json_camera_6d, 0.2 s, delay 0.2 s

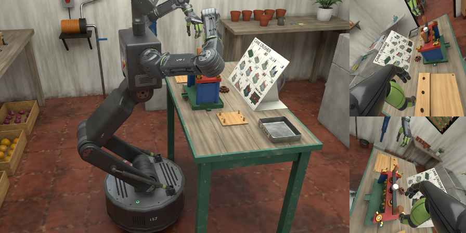R 167 -319 1569, -2 87 49, 34 -45 82, 50, tips 15 14 124, 24 79 126, 6 80 125, -10 40 66, -21 39 59. L 114 -505 1968, -1 87 50, -70 -36 62, 45, tips 15 -17 124, 23 -77 125, 6 -77 125, -10 -40 66, -21 -39 60. Base. Camera 1615, 0 -86 -50
{"right": {"position": [0.167, -0.319, 1.569], "rotation": [-0.939, -0.185, 0.291, 0.344, -0.454, 0.822], "gripper": 0.050, "thumb": [0.015, 0.014, 0.124], "index": [0.024, 0.079, 0.126], "middle": [0.006, 0.080, 0.125], "ring": [-0.010, 0.040, 0.066], "little": [-0.021, 0.039, 0.059]}, "left": {"position": [0.114, -0.505, 1.968], "rotation": [-0.714, 0.348, -0.608, -0.700, -0.361, 0.616], "gripper": 0.045, "thumb": [0.015, -0.017, 0.124], "index": [0.023, -0.077, 0.125], "middle": [0.006, -0.077, 0.125], "ring": [-0.010, -0.040, 0.066], "little": [-0.021, -0.039, 0.060]}, "base": [0.000, 0.000, 0.000]}

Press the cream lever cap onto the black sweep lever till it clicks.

{"right": {"position": [0.182, -0.310, 1.476], "rotation": [-0.912, -0.214, 0.351, 0.411, -0.442, 0.798], "gripper": 0.050, "thumb": [0.015, 0.014, 0.124], "index": [0.024, 0.079, 0.126], "middle": [0.006, 0.079, 0.125], "ring": [-0.010, 0.040, 0.066], "little": [-0.021, 0.039, 0.059]}, "left": {"position": [0.114, -0.505, 1.968], "rotation": [-0.714, 0.349, -0.607, -0.700, -0.361, 0.616], "gripper": 0.045, "thumb": [0.015, -0.017, 0.124], "index": [0.023, -0.077, 0.125], "middle": [0.006, -0.077, 0.125], "ring": [-0.010, -0.040, 0.066], "little": [-0.021, -0.039, 0.060]}, "base": [0.000, 0.000, 0.000]}
